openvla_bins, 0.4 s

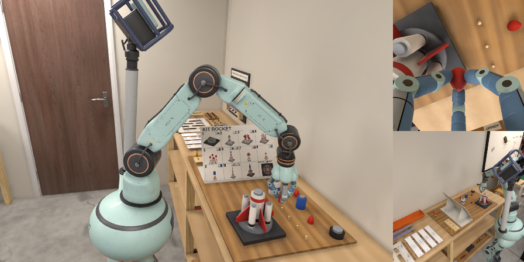R 329 253 1000, 4 91 41, 76 23 -61, 18, tips 0 -18 146, 15 9 146, -14 8 146. Base. Camera 1595, 2 -94 -34

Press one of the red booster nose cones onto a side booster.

72 70 125 128 109 121 6 128 128 128 127 128 128 128 128 128 128 128 128
